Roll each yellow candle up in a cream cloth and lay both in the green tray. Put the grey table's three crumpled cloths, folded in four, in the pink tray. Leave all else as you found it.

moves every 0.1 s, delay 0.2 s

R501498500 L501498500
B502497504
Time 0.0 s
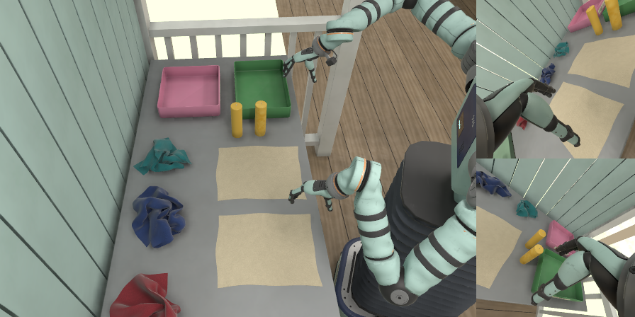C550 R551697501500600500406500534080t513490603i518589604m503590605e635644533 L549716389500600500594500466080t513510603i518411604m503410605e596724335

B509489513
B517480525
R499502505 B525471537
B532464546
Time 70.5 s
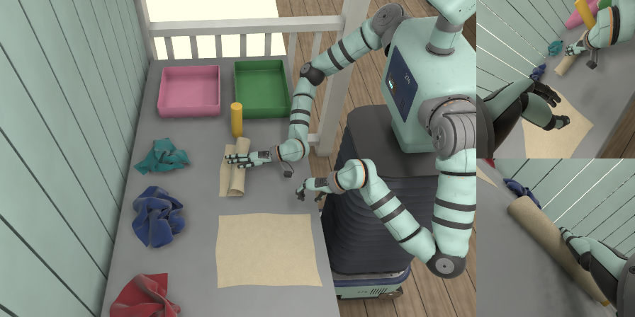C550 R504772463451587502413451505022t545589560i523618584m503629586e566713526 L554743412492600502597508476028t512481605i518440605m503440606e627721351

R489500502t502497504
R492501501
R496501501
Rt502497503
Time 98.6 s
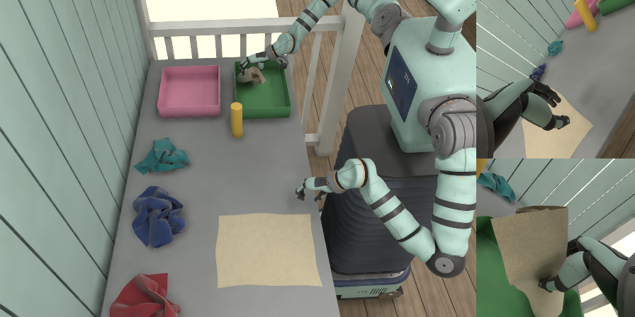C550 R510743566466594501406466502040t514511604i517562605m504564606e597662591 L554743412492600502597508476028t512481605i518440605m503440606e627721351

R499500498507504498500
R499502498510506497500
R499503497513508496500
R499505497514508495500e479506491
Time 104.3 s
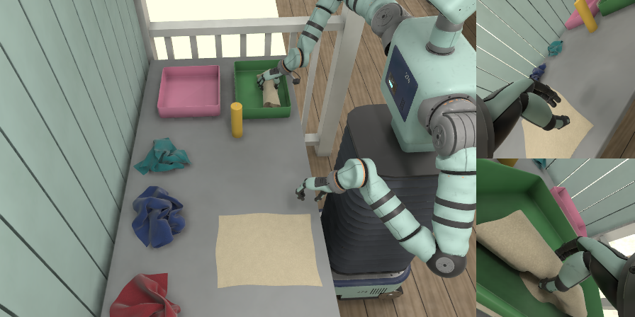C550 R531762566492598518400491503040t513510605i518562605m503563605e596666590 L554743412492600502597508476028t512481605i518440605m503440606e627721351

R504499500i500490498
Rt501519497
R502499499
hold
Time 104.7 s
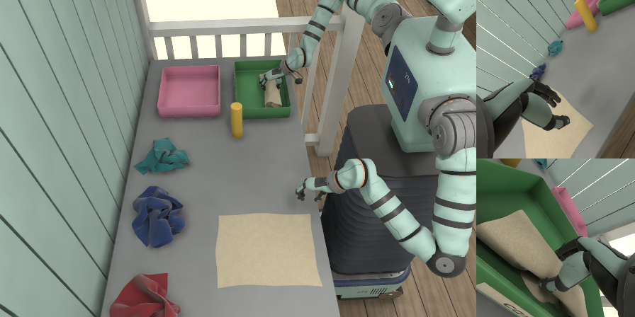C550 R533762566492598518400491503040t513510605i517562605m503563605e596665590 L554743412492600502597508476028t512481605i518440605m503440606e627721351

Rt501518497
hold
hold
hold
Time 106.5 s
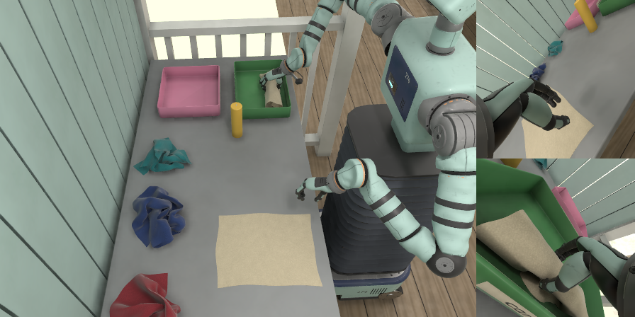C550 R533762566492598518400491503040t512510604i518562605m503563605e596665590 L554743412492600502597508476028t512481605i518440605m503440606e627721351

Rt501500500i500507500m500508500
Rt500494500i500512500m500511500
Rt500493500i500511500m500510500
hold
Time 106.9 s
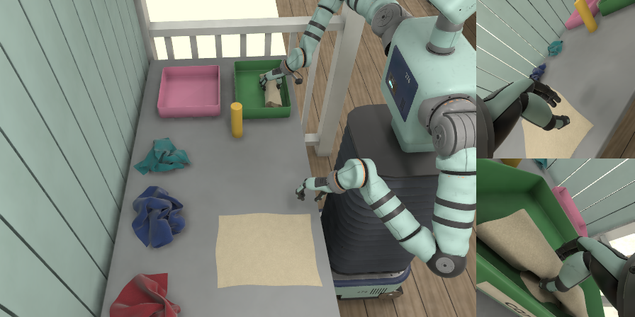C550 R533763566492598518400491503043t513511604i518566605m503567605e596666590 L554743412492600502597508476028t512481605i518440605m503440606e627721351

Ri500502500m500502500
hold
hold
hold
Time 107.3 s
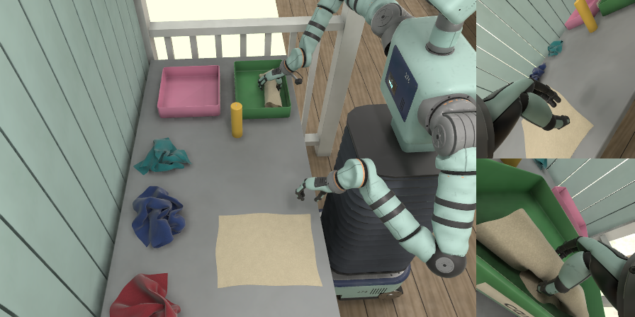C550 R533763566492598518400491503058t512504605i518575605m503575605e596666590 L554743412492600502597508476028t512481605i518440605m503440606e627721351

hold
hold
R501494500
R501489500499500500500
R501484499
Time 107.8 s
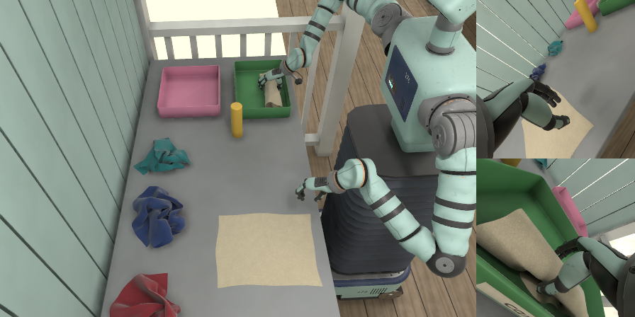C550 R533762566492598518400491503058t512504604i518575605m503575605e597665590 L554743412492600502597508476028t512481605i518440605m503440606e627721351

R500480499499500500500
R500478500498500500500
R500479500
R500483499
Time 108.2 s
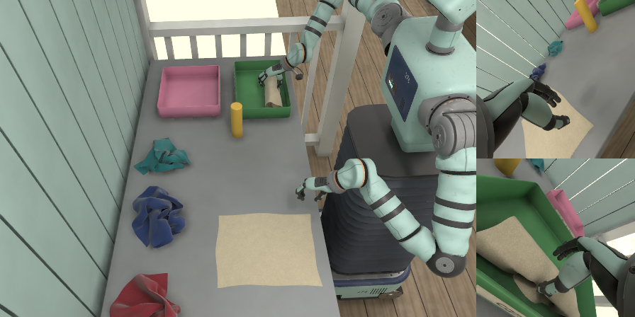C550 R533756566492598516400492503058t512504604i518575605m503575605e598661591 L554743412492600502597508476028t512481605i518440605m503440606e627721351

R501488499499500501500
R501493500
hold
hold
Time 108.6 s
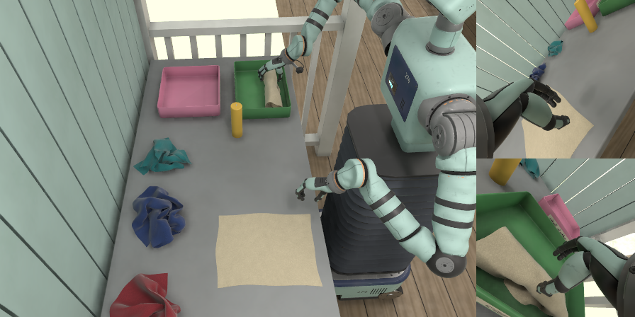C550 R532749566491599514400491503058t512504604i518575605m503575605e601656592 L554743412492600502597508476028t512481605i518440605m503440606e627721351

R499493498497501500500t500497500i500503500m500503500
R497488495493501500500t500493500i500507500m500507500
R495483492489502500500i500506500
R494479490486504501500
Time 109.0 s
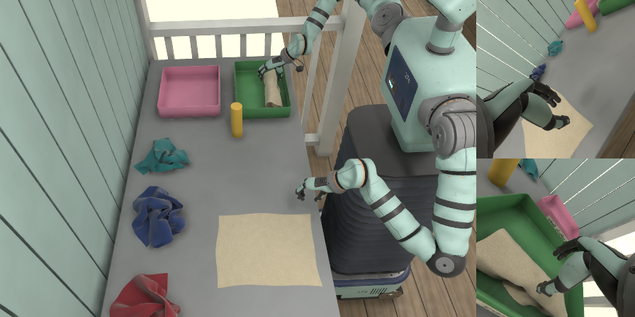C550 R532748566492599512400491504060t512503605i518576606m503575605e601655592 L554743412492600502597508476028t512481605i518440605m503440606e627721351

R493479489485504501500
R492481488484504501500
R491484487484504501500
R491487487485503501500
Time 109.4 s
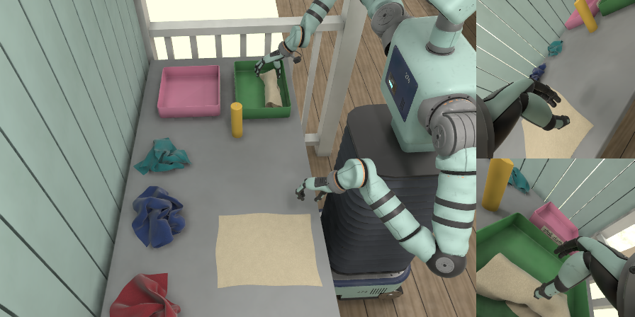C550 R529741561491599493401492510072t512497604i518581606m503582605e604651592 L554743412492600502597508476028t512481605i518440605m503440606e627721351

R491492486485503501500
R490495485485504502500
R490497484485504503500
R489498483485504504500
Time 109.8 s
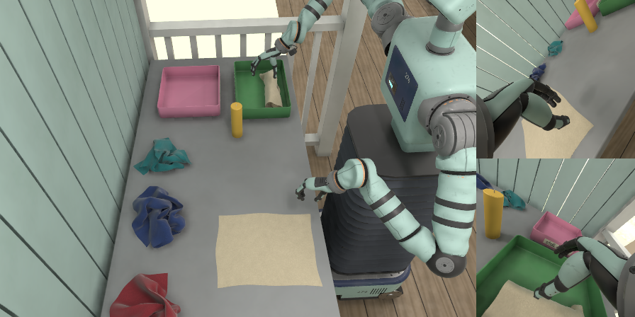C550 R524736554489594467402494518072t512497604i518581606m503582605e603651592 L554743412492600502597508476028t512481605i518440605m503440606e627721351

R488498481485504504500e496517501
R487499480485505504500e494521499
R487499479485505504500e497525500
R487499479485504504500e498530499
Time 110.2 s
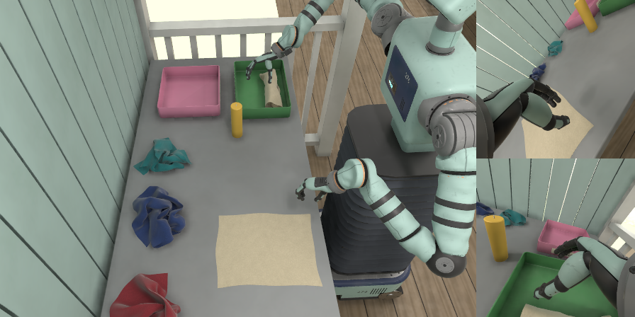C550 R519735546483585450403495525072t512497604i518581606m503582605e601657592 L554743412492600502597508476028t512481605i518440605m503440606e627721351

R487499478486504504500e500534498
R487499478486505504500e500537496
R488500478485505504500
R489500478485504504500
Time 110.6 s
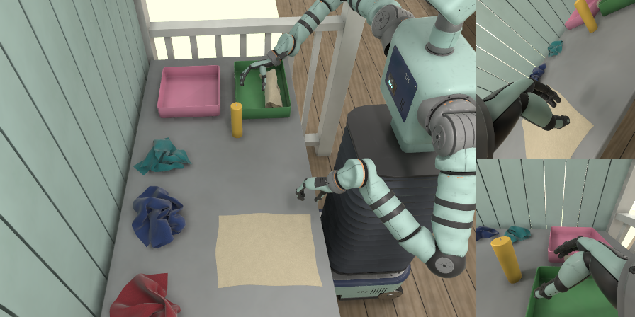C550 R512735536475570434405497532072t512497604i518581606m503582605e600669591 L554743412492600502597508476028t512481605i518440605m503440606e627721351

R490501478488504503500
R490504478492503503500
R491510477496502502500
R492517478
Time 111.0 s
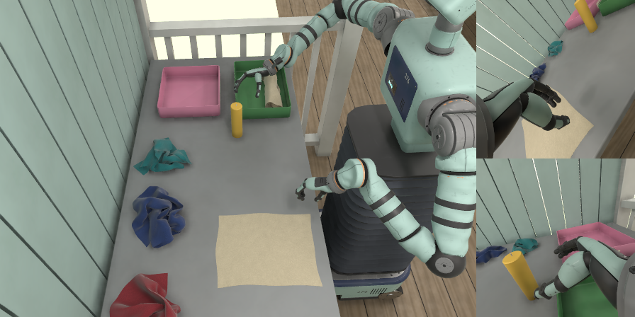C550 R507735526467554422408500539072t512497604i518581606m503582605e600685588 L554743412492600502597508476028t512481605i518440605m503440606e627721351

R493516482500500500500
R496512487
R499506493
hold
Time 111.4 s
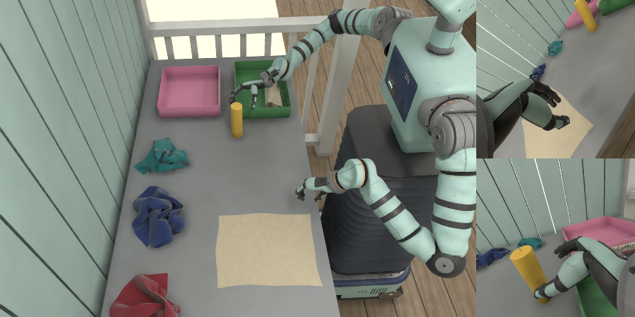C550 R502743517466550421408500540072t512497604i518581606m503582605e596698581 L554743412492600502597508476028t512481605i518440605m503440606e627721351

hold
hold
hold
hold
R500499500
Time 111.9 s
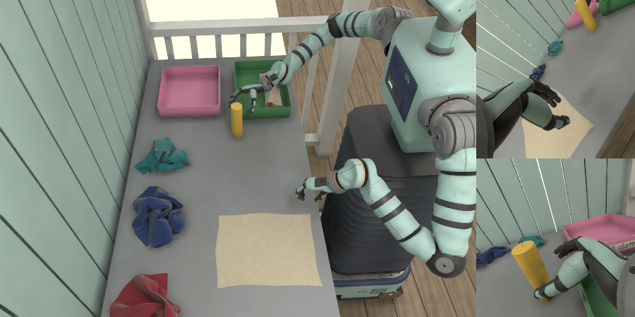C550 R502744515465550421408500540072t512497604i518581606m503582605e595698580 L554743412492600502597508476028t512481605i518440605m503440606e627721351

hold
R501498500
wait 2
R499501497
R498503493
R497505489
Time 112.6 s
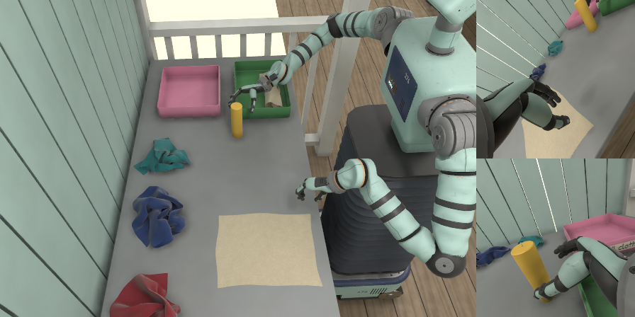C550 R502744515465550421408500540072t512497604i518581606m503582605e595699580 L554743412492600502597508476028t512481605i518440605m503440606e627721351

R495507486
R494508485
R495507485
R496505488
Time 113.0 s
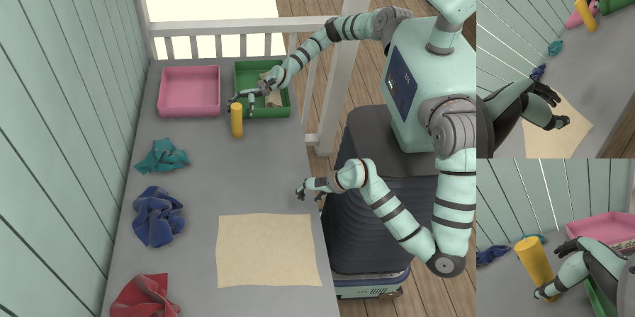C550 R499747510466550421408500540072t512497604i518581606m503582605e592703575 L554743412492600502597508476028t512481605i518440605m503440606e627721351

R497503492
R499501496
hold
hold
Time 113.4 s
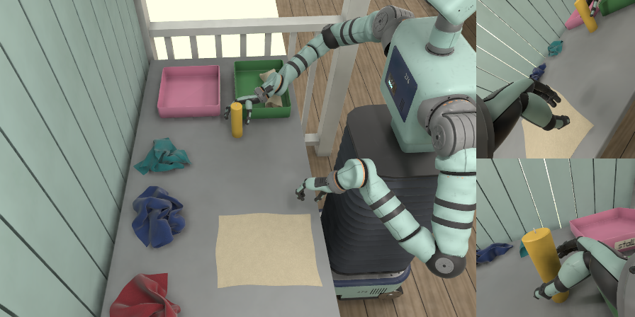C550 R498750506466550421408500540072t512497604i518581606m503582605e590706573 L554743412492600502597508476028t512481605i518440605m503440606e627721351

Rt500503500i500498500m500497500
Rt500508500i500492500m500492500
Rt500512500i500489500m500488500
Rt500511500i500489500m500488500
Rt500511500i500489500m500488500
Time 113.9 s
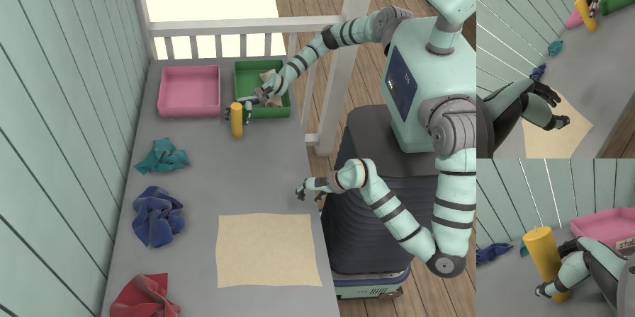C550 R497750506465550421408500540057t512504605i518574606m503574605e590706572 L554743412492600502597508476028t512481605i518440605m503440606e627721351

Rt500502500i500499500m500499500
Rt501513498i500492499m500496499
Rt502524495i499485497m500493498
Rt503532491i499480495m500489497
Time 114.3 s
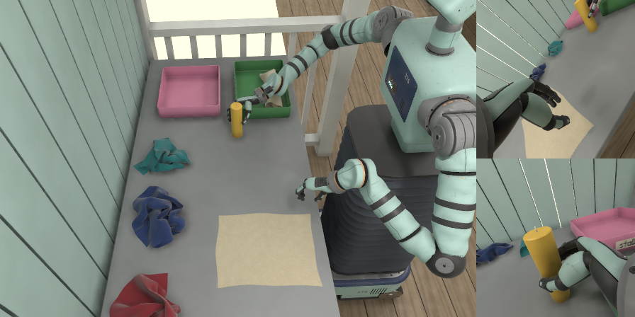C550 R498750506465550421408500540041t513513604i518566606m503566605e590706572 L554743412492600502597508476028t512481605i518440605m503440606e627721351

Rt502528491m500489497
Rt502528491i500480495m501487497
Rt502525493i500482496m501488498
Rt501521494i500485497m501490498
Rt501518496i499488498m500492499
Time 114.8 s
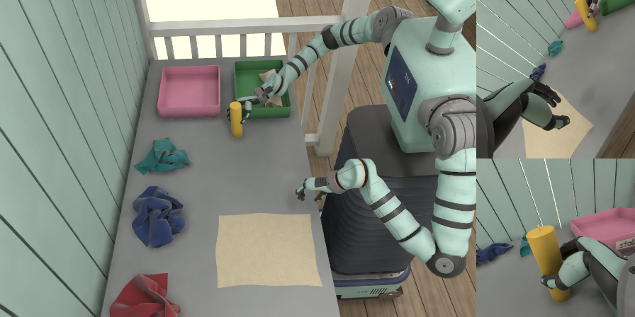C550 R497750506465550421408500540035t513517604i517564605m503565605e590706572 L554743412492600502597508476028t512481605i518440605m503440606e627721351

Rt500513498i499492499m500494499
Rt500508499i500495499m500496499
R501495499t500506499i500497499
R502491499t500505499i500498499m500497499
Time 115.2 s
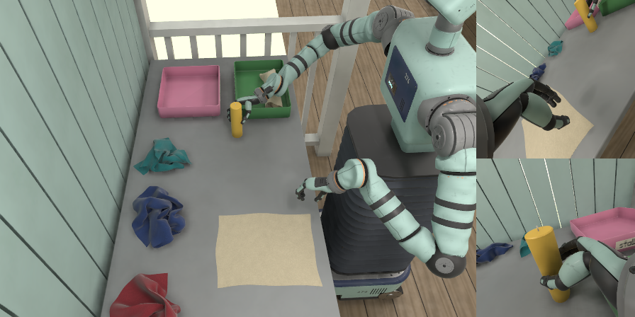C550 R497750506465550421408500540036t513514605i518563605m503564605e590706572 L554743412492600502597508476028t512481605i518440605m503440606e627721351

R503487498t501508499i500497500
R504485495t501513498i500494499m500495499
R507485491504497499500t502519496i500489498m500493498
R510487487509495497500t502520496i500488498
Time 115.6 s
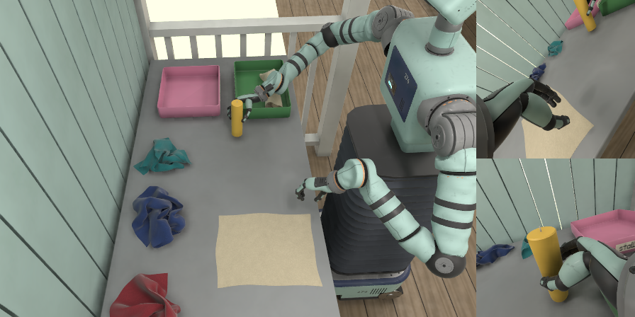C550 R498746505465550421408500540037t512514604i518563605m503564605e590703574 L554743412492600502597508476028t512481605i518440605m503440606e627721351

R515489482512494496500t502519496m500492498
R520490477513493496500t502517496i499490498
R522490474513492495500t502516497
R522492473514493495500t502515497i499491498m501493499
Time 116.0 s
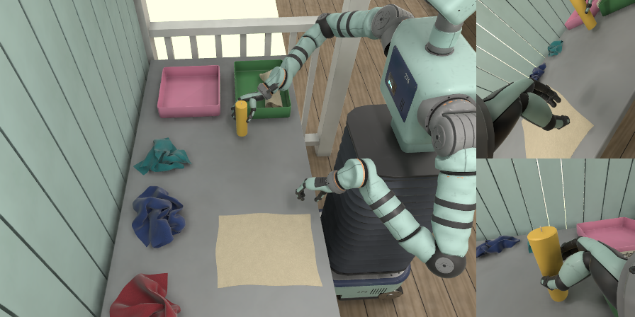C550 R505742497475564428405499532035t512515604i518563605m503564605e583694576 L554743412492600502597508476028t512481605i518440605m503440606e627721351

R518494475515494496500t502514498i500492499
R514495477515494496500m501494499e476488486
R511496479515495496500t501513498i500493499e475489483
R511497480515496497500t501512498m500495499e477494480
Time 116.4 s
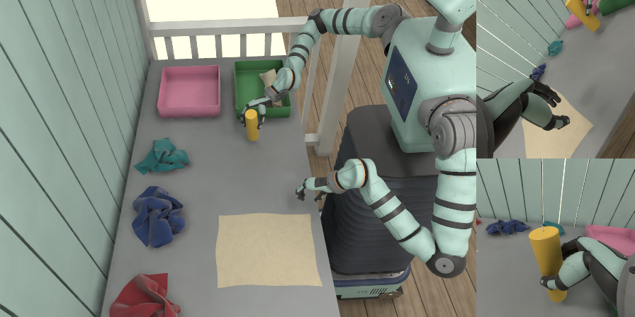C550 R513741487485580442403499523036t513515605i518563605m504564606e574688572 L554743412492600502597508476028t512481605i518440605m503440606e627721351

R511497481516496498500t501510498i500494499e478497478
R510497481516497498500i500495499e478498475
R509498481516497497500t500509499e478498472
R508499481516497497500t500511499e479498471
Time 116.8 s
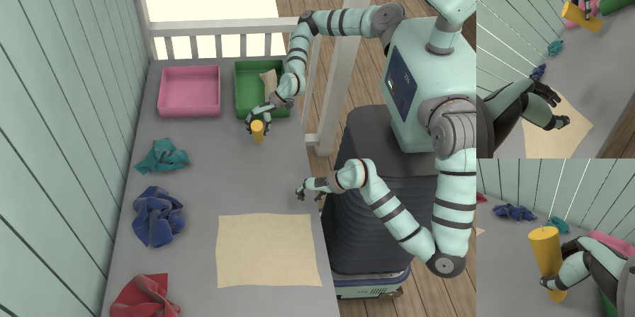C550 R517741479491592462402498517036t513514604i518563605m503564606e564687562 L554743412492600502597508476028t512481605i518440605m503440606e627721351

R508499482515497498500t501512498i499494499e480498469
R507499483515496498500t501513498
R506500483516496497500t501512498
R504501483516497497500t501511498
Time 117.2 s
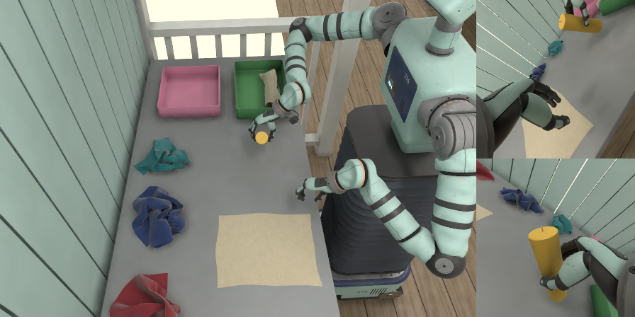C550 R520741472495598482401498512036t513514605i518563605m503564606e557686552 L554743412492600502597508476028t512481605i518440605m503440606e627721351

R503502484515497498500
R502502486515497498500
R501502490512497498500t500511498
R501501493508498499500
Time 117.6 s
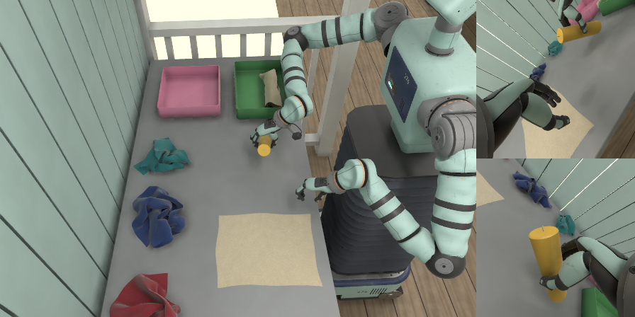C550 R522743465500600510400500506036t513514605i517563605m503564606e550685533 L554743412492600502597508476028t512481605i518440605m503440606e627721351

R501499497504499500500
hold
R501498501t500512498
hold
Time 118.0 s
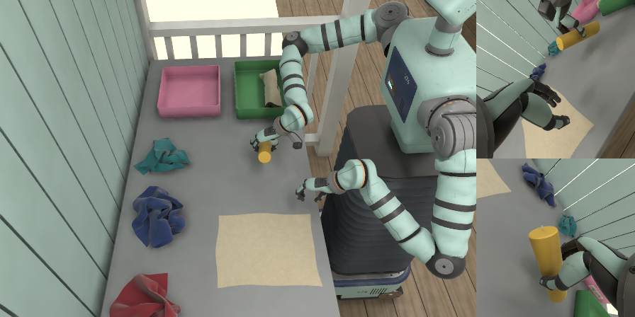C550 R522744463501598517400500504036t513514605i517563605m503564606e549685528 L554743412492600502597508476028t512481605i518440605m503440606e627721351

Rm500494498
hold
B500503500
Rt499513498i500493499 B500511500
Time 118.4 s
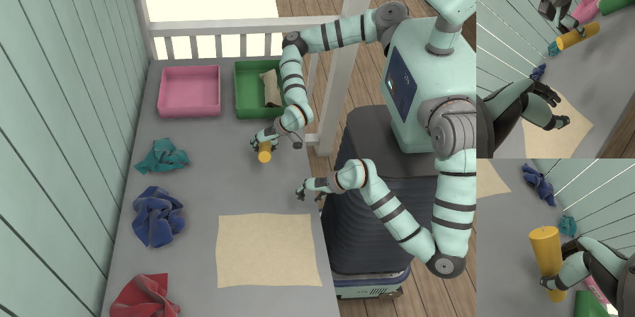C550 R522744463501599517400500504036t513514605i517563605m503564605e549685528 L554743412492600502597508476028t512481605i518440605m503440606e627721351

B500522499
B501534498
B501544498
B500552498
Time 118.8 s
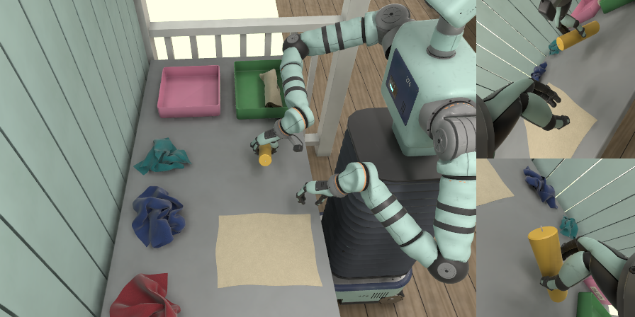C550 R522744458501599516400500504036t512514605i518563605m503564605e549685523 L554742406492600501597508476028t512481605i518440605m503440606e627721346

B501558498
Rt501512498i500494499 B501562498
B501563498
B501561498
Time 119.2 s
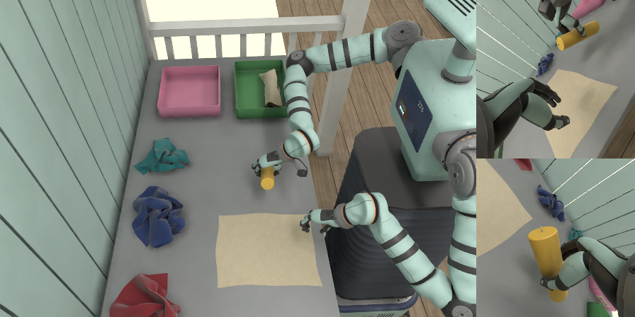C550 R523744430501599517400500505036t512514605i518563605m503564605e551685495 L555743378492600502597508475028t512481605i518440605m503440606e627721316

B500557498
B500552498
B501544498
B501534499
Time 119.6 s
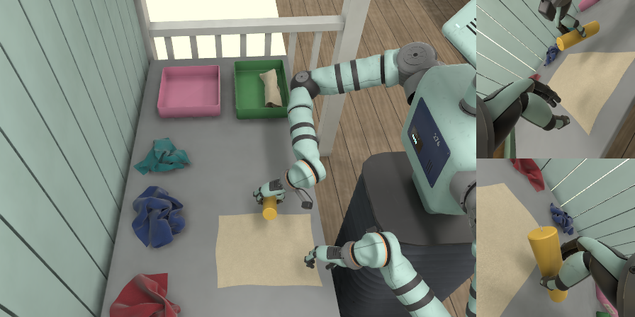C550 R523744407501598517400500506036t513514605i518563605m503564605e552685475 L555743355492600502596508475028t512481605i518440605m503440606e627721296

B500523499
B500511499
hold
hold
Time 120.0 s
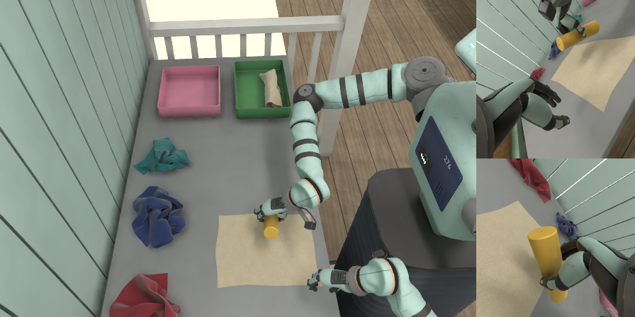C550 R523744394501598517400500506036t513514605i518563605m503564605e552685460 L555743341492600503596508474028t512481605i518440605m503440606e626722281

hold
hold
hold
hold
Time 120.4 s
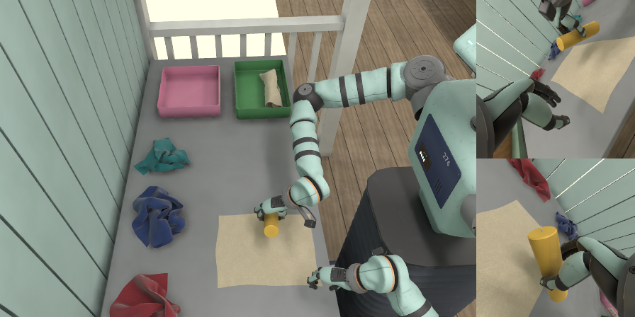C550 R523744395501599517400500506036t513514605i518563605m503564605e552685459 L555743343492600502596508474028t512481605i518440605m503440606e626721280

hold
hold
hold
R501502497503499500500 L501499500
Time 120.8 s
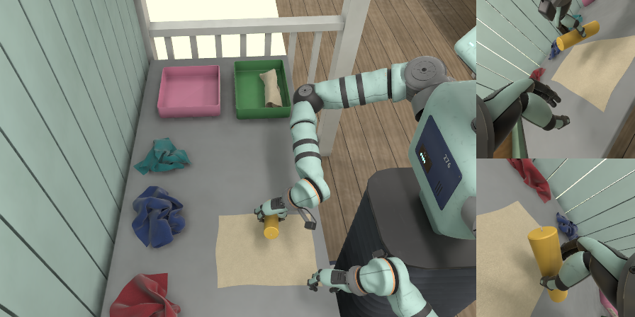C550 R523744394501599517400500506036t513514605i518563605m503564605e552685459 L555743342492600502596508474028t512481605i518440605m503440606e626721280

R501506492507499500500 L501499498500499500500t500506500i500494500m500494500
R501510488511498501500 L501500496t500511500i500489500m500489500
R502513486513497501500 L501500495500498499500t500511500i500490500m500490500
R502514486515497500500 L500500495
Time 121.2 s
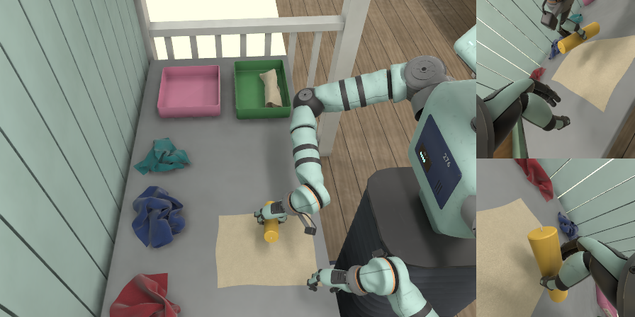C550 R523747392500596527400499504036t513514605i518563605m503564605e552687452 L555743341492600502597508475038t512486605i518435605m503435606e627721280

R501513487515497500500 L500500496500498499500
R502512489514497501500 L501500497i500499500
R502511491513497501500 L501499497499498500500
R501510492510497500500 L501499496499498500500
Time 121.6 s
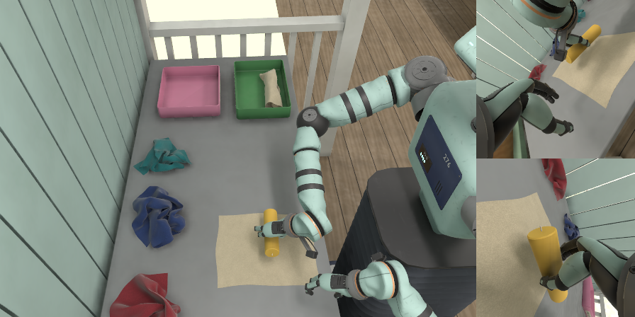C550 R523754387499589546400499500036t513514605i518563605m503564605e553689439 L555744339494600502597507478051t512493605i518429605m503429606e627720279

R501509494506498500500 L501500496500498499500
R502508496503499501500 L501500496
R502508497 L500500496499499499500
R501507498 L500500496499498499500
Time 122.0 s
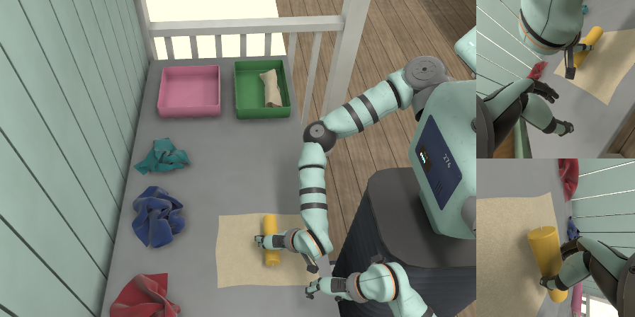C550 R524759384497581558400498497036t513514605i518563605m503564605e558693427 L555744337495600502598506481051t512493605i518429605m503429606e628720278

R501505499 L501499496500498500500
R501504500 L501500496500498500500
R501503501 L501500496500498499500
R501502501 L501499497
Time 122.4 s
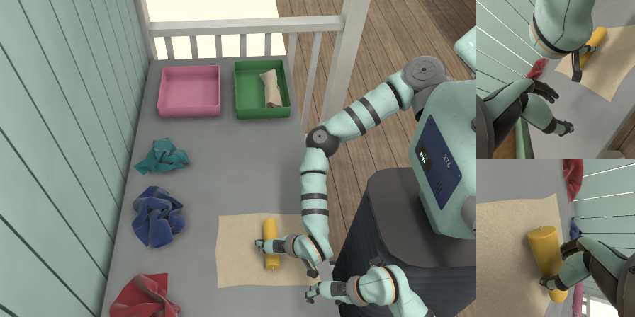C550 R524762383497581558400498497036t513514605i518563605m503564605e559695426 L554745335496600501598505483051t512493605i518429605m503429606e629719278

L501499498499499500500
R501499500
L501498501500500500500
hold
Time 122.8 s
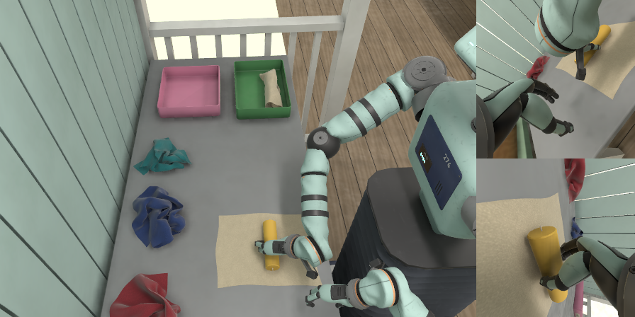C550 R524764383496581558400498497036t513514605i518563605m503564605e560696425 L554745333496600500599504485051t512493605i518429605m503429606e629719277

hold
hold
hold
R502498502 L500499502
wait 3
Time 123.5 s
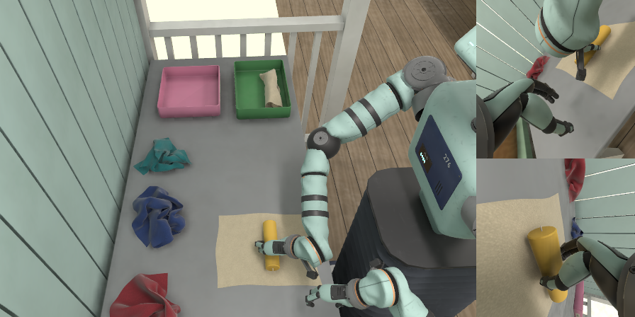C550 R524764383496581558400498497036t513514605i518563605m503564605e560696425 L554745333496600501599504485051t512493605i518429605m503429606e629719278

Rt499506499i500497499m500497499
Rt499500500i500499500m500499500
Rt500499500i500501500m500501500
Rt500499500i500502500m500502500
Rt500498500i500503500m500503500
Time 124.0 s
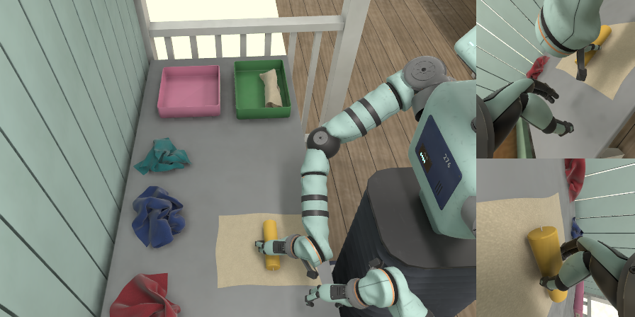C550 R524764383496581558400498497038t513513605i518563605m503564605e560696425 L554745333496600501599504485051t512493605i518429605m503429606e629719277

Rt500498500i500503500m500503500
Rt500493500i500507500m500507500
Rt500494500
Rt500496500
